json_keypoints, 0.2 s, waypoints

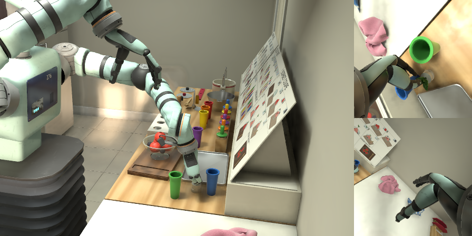R 480 -291 463, 0 0 -100, 100 0 0, 81, tips 13 -10 103, 18 89 104, 3 90 105. L 590 30 60, 19 60 -78, -38 78 50, 6, tips 13 -26 104, 13 -52 106, 5 -37 62. Base. Camera 717 -1072 697, -17 92 -36, 98 19 3
{"right": {"points": [480.3, -291.2, 582.5, 430.0, -290.9, 462.5, 530.6, -290.9, 462.5], "thumb": [12.6, -10.4, 103.3], "index": [17.8, 89.0, 104.3], "middle": [3.4, 89.6, 105.3]}, "left": {"points": [567.4, -42.2, 153.0, 585.4, 39.6, 66.1, 595.2, 19.6, 53.2], "thumb": [12.8, -26.4, 104.0], "index": [13.0, -52.4, 105.7], "middle": [5.2, -37.0, 62.3]}, "base": [0.0, 0.0, 0.000]}

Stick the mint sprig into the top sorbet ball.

{"right": {"points": [480.3, -290.9, 582.6, 429.9, -290.8, 462.6, 530.5, -290.8, 462.5]}, "left": {"points": [568.6, -40.2, 149.4, 586.6, 41.7, 62.5, 596.5, 21.4, 49.4], "thumb": [12.6, -26.3, 104.0], "index": [13.0, -52.8, 105.8], "middle": [5.2, -37.3, 62.4]}, "base": [0.0, -0.1, 0.000]}
